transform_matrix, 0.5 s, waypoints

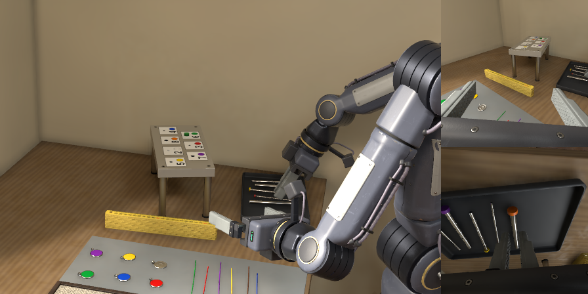R 480 88 40, 32 31 -89, -70 72 0, 13. L 316 375 140, 97 -17 -17, -20 -97 -15, 110. Camera -488 1219 760, 66 -64 -39, -68 -73 6
right matrix: -0.640 -0.698 0.322 0.480 -0.623 0.716 0.314 0.088 -0.450 0.000 -0.893 0.040; gripper: 0.013
left matrix: 0.137 -0.197 0.971 0.316 -0.178 -0.969 -0.172 0.375 0.974 -0.150 -0.168 0.140; gripper: 0.110

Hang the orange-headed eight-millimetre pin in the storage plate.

right matrix: -0.638 -0.698 0.326 0.483 -0.622 0.717 0.316 0.093 -0.454 -0.002 -0.891 0.020
left matrix: 0.136 -0.197 0.971 0.316 -0.179 -0.969 -0.172 0.375 0.974 -0.151 -0.167 0.140
